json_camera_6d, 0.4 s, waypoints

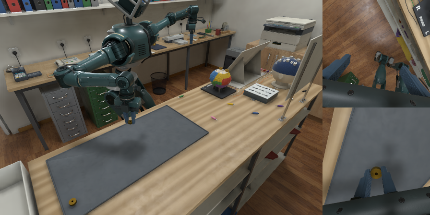R -146 63 864, 1 84 55, 98 11 -19, 22. L 229 -514 1403, 2 83 56, -13 55 -82, 110. Base. Camera 642, -2 -83 -56
{"right": {"position": [-0.146, 0.063, 0.864], "rotation": [0.220, -0.535, 0.816, 0.975, 0.111, -0.191], "gripper": 0.022}, "left": {"position": [0.229, -0.514, 1.403], "rotation": [0.992, 0.054, -0.117, -0.128, 0.554, -0.823], "gripper": 0.110}, "base": [0.000, 0.000, 0.000]}

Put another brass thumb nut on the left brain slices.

{"right": {"position": [-0.059, -0.001, 0.919], "rotation": [-0.196, -0.542, 0.818, 0.981, -0.118, 0.156], "gripper": 0.000}, "left": {"position": [0.229, -0.514, 1.403], "rotation": [0.992, 0.055, -0.117, -0.128, 0.554, -0.823], "gripper": 0.110}, "base": [0.000, 0.000, 0.000]}
